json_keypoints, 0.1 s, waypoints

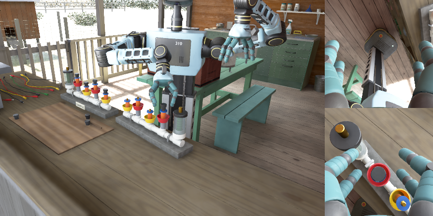R 509 81 1077, 61 24 -76, 37 -93 0, 57, tips 19 -37 131, 19 37 131, -19 37 131, -19 -37 131. L 349 341 1254, 0 0 -100, 64 -77 0, 112, tips 19 66 131, 19 -66 131, -19 -66 131, -19 66 131. Base. Camera 1413 355 1465, -88 -27 -40, -31 95 3
{"right": {"points": [435.6, 52.2, 1168.0, 494.5, 116.8, 1077.1, 522.8, 44.7, 1077.1], "thumb": [18.7, -37.1, 131.2], "index": [18.6, 36.6, 130.9], "middle": [-18.6, 36.9, 131.1], "ring": [-18.6, -36.7, 130.9]}, "left": {"points": [349.1, 340.8, 1373.9, 391.5, 290.2, 1254.0, 307.0, 391.2, 1253.8], "thumb": [18.6, 66.1, 131.0], "index": [18.6, -66.1, 131.1], "middle": [-18.6, -66.1, 131.1], "ring": [-18.6, 66.1, 131.0]}, "base": [0.0, 0.0, 0.000]}

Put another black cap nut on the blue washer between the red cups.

{"right": {"points": [436.2, 28.0, 1193.1, 495.3, 92.6, 1102.3, 523.6, 19.9, 1102.6], "thumb": [18.7, -37.3, 131.2], "index": [18.6, 37.0, 130.9], "middle": [-18.6, 36.9, 131.2], "ring": [-18.6, -37.1, 131.0]}, "left": {"points": [349.1, 340.2, 1374.1, 390.7, 289.1, 1254.1, 307.3, 391.0, 1254.0]}, "base": [-0.3, 0.0, 0.000]}
